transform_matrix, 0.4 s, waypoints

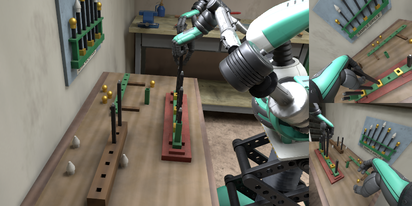R 426 -395 278, 2 42 -91, 84 49 24, 43, tips 15 18 124, 24 75 126, 6 76 125, -10 41 66, -21 39 60. L 457 -14 274, 0 3 -100, -100 1 0, 1, tips 16 -35 124, 17 -58 125, 7 -45 63, -10 -43 55, -22 -42 51. Base. Camera 497 935 615, 5 -88 -48, -100 -8 5
right matrix: -0.544 0.839 0.015 0.426 0.764 0.488 0.422 -0.395 0.346 0.241 -0.907 0.278; gripper: 0.043; thumb: 0.015 0.018 0.124; index: 0.024 0.075 0.126; middle: 0.006 0.076 0.125; ring: -0.010 0.041 0.066; little: -0.021 0.039 0.060
left matrix: -0.005 -1.000 0.003 0.457 -1.000 0.005 0.026 -0.014 -0.026 -0.003 -1.000 0.274; gripper: 0.001; thumb: 0.016 -0.035 0.124; index: 0.017 -0.058 0.125; middle: 0.007 -0.045 0.063; ring: -0.010 -0.043 0.055; little: -0.022 -0.042 0.051
base: 0.000 0.000 0.000

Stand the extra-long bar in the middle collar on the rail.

right matrix: -0.545 0.839 0.016 0.426 0.764 0.488 0.421 -0.395 0.346 0.242 -0.907 0.278; index: 0.024 0.076 0.126; ring: -0.010 0.041 0.065
left matrix: -0.005 -1.000 0.004 0.457 -1.000 0.005 0.027 -0.014 -0.027 -0.003 -1.000 0.268; gripper: 0.000; thumb: 0.017 -0.043 0.121; index: 0.018 -0.050 0.122; little: -0.021 -0.041 0.051
